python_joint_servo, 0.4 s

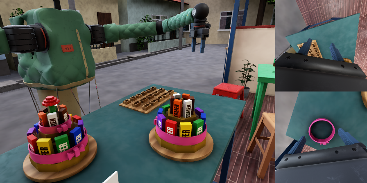R joints 91 101 -104 121 -97 78 -115, 480 -645 48, 0 0 -100, 71 71 0, 110. L joints 97 64 -87 104 -85 98 -82, 748 422 267, 0 0 -100, 85 -53 0, 62. Torso joints 624. Base. Camera 1057 -616 391, -56 76 -34, 81 58 -4
right.servo_j([1.583, 1.762, -1.818, 2.106, -1.695, 1.362, -1.999])
right.gripper.move(0.110)
left.servo_j([1.687, 1.117, -1.518, 1.808, -1.488, 1.705, -1.435])
left.gripper.move(0.062)
torso.move(0.624)
base.move(0.000, 0.000, 0.000)

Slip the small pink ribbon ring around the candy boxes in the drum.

right.servo_j([1.580, 1.759, -1.817, 2.106, -1.695, 1.360, -1.995])
